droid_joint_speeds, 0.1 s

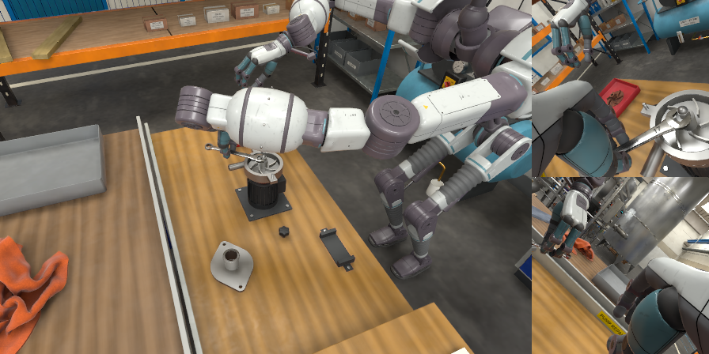R joints 128 76 -96 130 30 -54 62, 729 -300 957, 46 -8 -89, 88 20 43, 27, tips 21 34 153, 29 81 154, 5 82 155. L joints 118 5 -71 36 112 -98 -92, 878 -60 893, -3 -6 -100, 59 80 -7, 10, tips 21 -42 153, 30 -72 154, 6 -73 154. Torso joints 319. Base. Camera 1071 723 1528, -27 -68 -68, -93 36 2

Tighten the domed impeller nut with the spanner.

[0.00, 0.00, 0.00, 0.00, 0.00, 0.00, 0.00, 0.77, 0.000, 0.000, 0.000, 0.000, 0.000, 0.000, 0.000, 0.000, 0.000, 0.03, -0.07, 0.00, -0.15, -0.01, -0.03, -0.07, 1.00, 0.000, 0.000, 0.000, 0.000, 0.000, 0.000, 0.000, 0.000, 0.000, 0.000, 0.000, 0.000, 0.00]
